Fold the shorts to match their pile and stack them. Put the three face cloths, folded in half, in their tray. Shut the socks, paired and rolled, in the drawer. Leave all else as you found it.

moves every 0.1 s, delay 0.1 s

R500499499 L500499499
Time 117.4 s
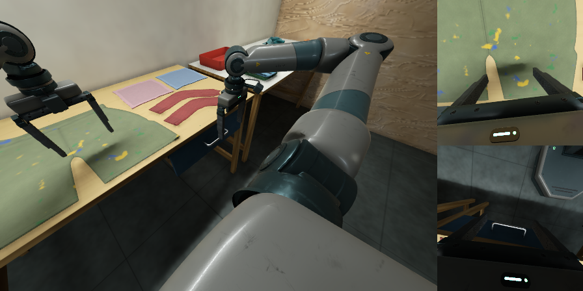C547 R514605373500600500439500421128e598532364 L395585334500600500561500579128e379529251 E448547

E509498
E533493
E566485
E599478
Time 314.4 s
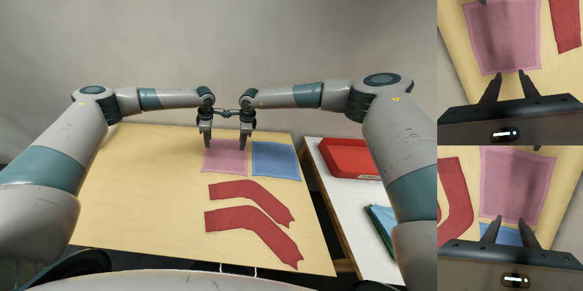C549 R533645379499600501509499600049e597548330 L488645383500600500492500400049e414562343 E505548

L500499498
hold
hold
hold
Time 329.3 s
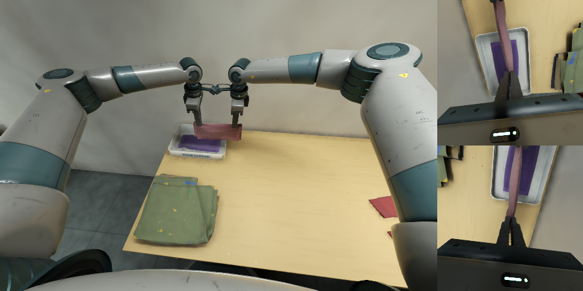C549 R517620392501599513509487599006e583534333 L473620396502599513491513401005e401549339 E505548

R463498532511500499500 L463498533511500499500
R463498532511500499500 L463497533511500499500
R463498531511501499500 L463497533511500499500
R463498532512501499500 L463497533511500499500
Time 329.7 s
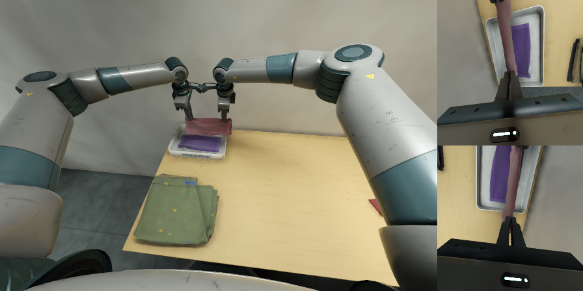C549 R505619403503597524509476597006e569536335 L460620407503597525491525404005e393549335 E505548

R465498530511500499500 L465497531510500500500
R475498521508500500500 L475498522507500500500
R487498511505500500500
hold
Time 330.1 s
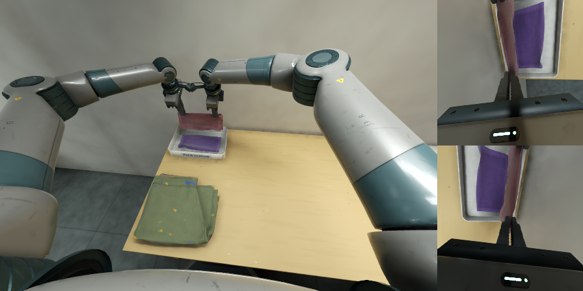C549 R495619411504594533509467594006e558538335 L451620416504594533491533406005e389551333 E505548

hold
L501498499501500501500
hold
L500499499501500500500
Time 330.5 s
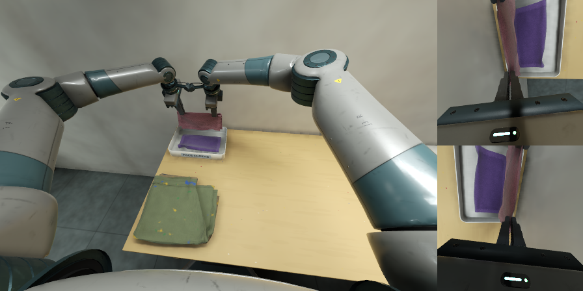C549 R495619412503594534509466594006e557538335 L451619416503594534491534406005e388551333 E505548

R501499498
hold
hold
hold
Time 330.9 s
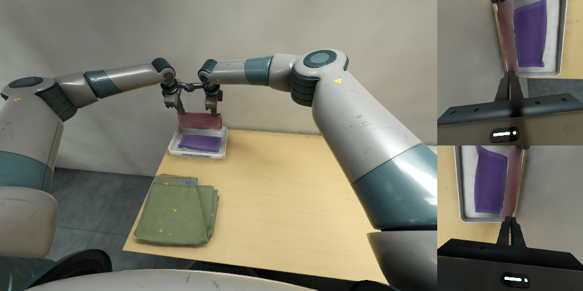C549 R495619412503594534509466594006e558538335 L451619416504594534491534407005e388551333 E505548

hold
hold
R501507501 L501507501
R502516503 L502516503
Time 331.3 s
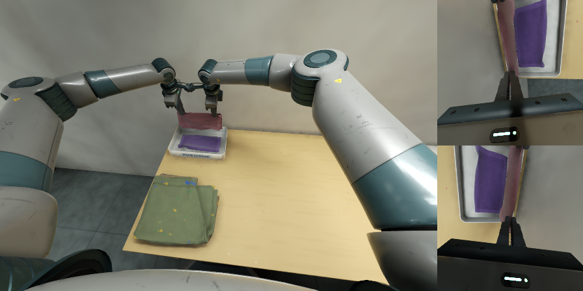C549 R495620412503594534509466594006e557538336 L451620416504594534491534407005e388551333 E505548

R502524505 L502523505
R502526507501500500500 L502526506e508512504
R502526507e490520501 L502525506
R502525505 L502524505501500500500
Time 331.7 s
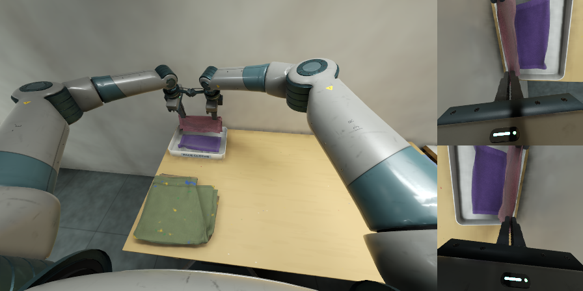C549 R495628414504594534509466594006e555544336 L451628418504594534491534406005e390554334 E505548

R501521500502500500500 L501521500502500500500
R500520494503500500500 L500520494503500500500
R500518490504500500500 L500518490504500500500
R500516488504500500500 L500516488505500499500
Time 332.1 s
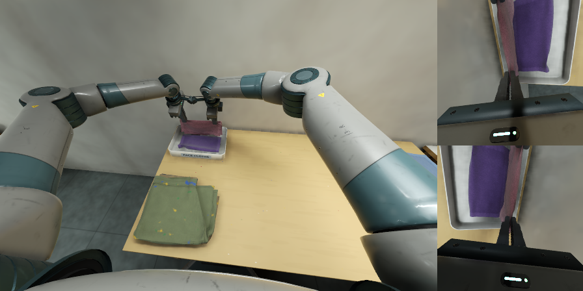C549 R495636414504593536509464593006e555547336 L451636418503593536491536407005e390558333 E505548

R500516487504500500500 L500516487504500499500
R500516487504500500500 L499516487504500499500
R499517484505500499500 L499516485505500500500
R500518482506500499500 L499518482505500500500
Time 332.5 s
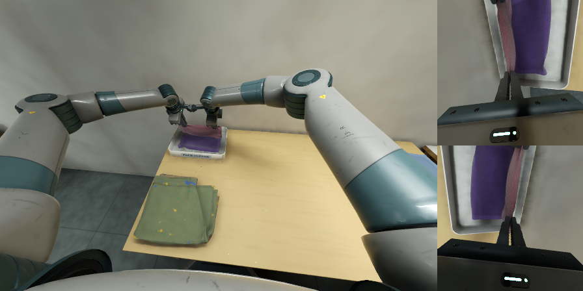C549 R495642410504591541509459591006e557548336 L451642414504591541491541409005e386562331 E505548

R499518479506500499500 L499518480506500500500
R499518479506500500500 L499518479506500499500
R499518479506500500500 L499518479506500499500
R499519479506500500500 L499518479506500499500
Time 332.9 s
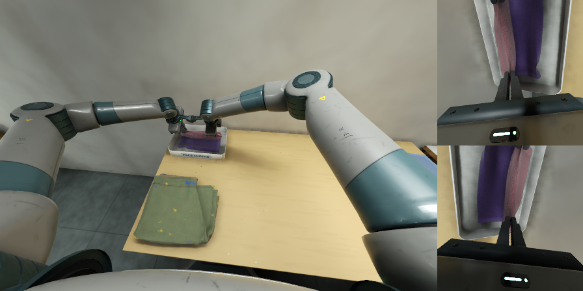C549 R494648404505588547509453588006e559549337 L450648408505588547492547412005e381566327 E505548

R499517479505500499500 L499517479505500499500
R499516479505500499500 L499516480505500500500
R499515479504500499500 L499515480505500500500
R499514480504500500500 L499514480505500500500
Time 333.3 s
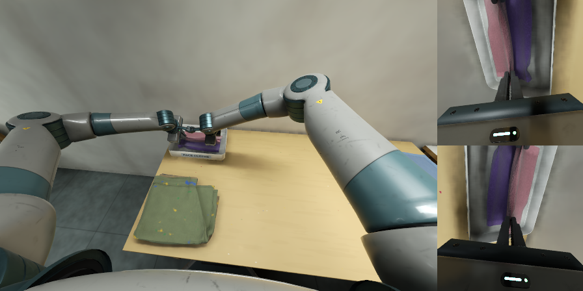C548 R494654397505585552508448585006e559552337 L450654401505585552492552415005e377571323 E505548

R500514480504500500500e495508500 L499515480504500500500
R499514481504500500500 L499513481504500500500
R499510485 L500510486
L500504492
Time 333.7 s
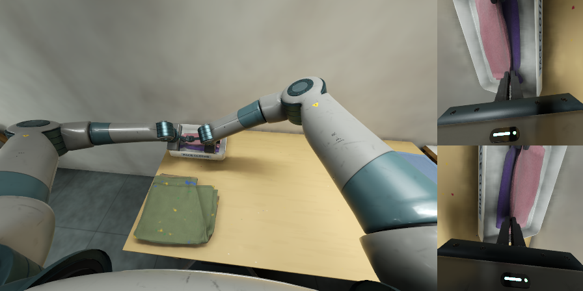C548 R493659391505583555508444583006e558554337 L449658396505583556492556417005e374575320 E505548

hold
hold
hold
hold
R501498499501500500513 L500498499500500500514
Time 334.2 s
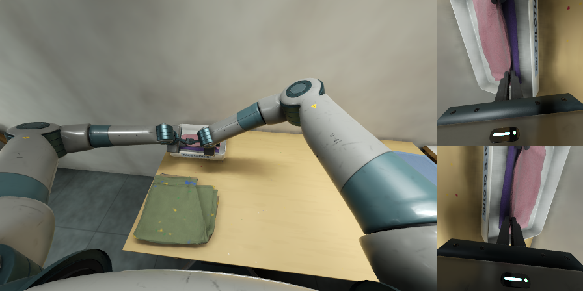C548 R493659390505583555508444583006e557554337 L449659395505583556492556417005e374576320 E505548

R501498500
hold
L500499499
hold
R500498498 L500498498
R500490493499500500500 L500490494
